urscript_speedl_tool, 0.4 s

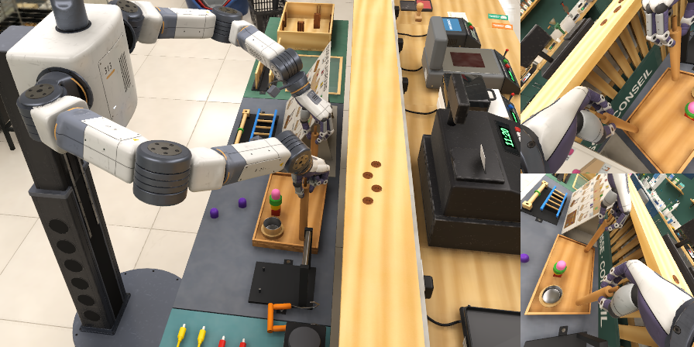R 94 888 1005, 0 100 0, 55 1 84, 15, tips 16 32 123, 23 62 124, 6 62 125, -10 40 62, -21 39 56. L 137 887 1232, 0 100 -1, -85 0 52, 14, tips 15 -32 124, 23 -61 125, 6 -62 124, -10 -40 62, -21 -39 56. Camera 1887, -1 64 77, 100 2 0

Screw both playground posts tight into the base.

speedl(in_tool([0.002, 0.000, 0.002, 0.00, 0.01, 0.95]), a=5) # right
rq_move(254) # right
set_thumb([0.000, 0.008, -0.002]) # right
set_index([0.000, -0.003, 0.001]) # right
set_middle([0.000, -0.003, 0.000]) # right
set_ring([0.000, 0.000, -0.006]) # right
set_little([0.000, 0.003, -0.005]) # right
speedl(in_tool([0.001, -0.001, 0.000, -0.01, 0.00, 0.96]), a=5) # left
rq_move(255) # left
set_thumb([-0.004, 0.004, 0.002]) # left
set_index([0.000, 0.000, 0.000]) # left
set_middle([0.000, -0.003, 0.002]) # left
set_ring([0.000, 0.000, -0.004]) # left
set_little([-0.001, 0.001, -0.005]) # left
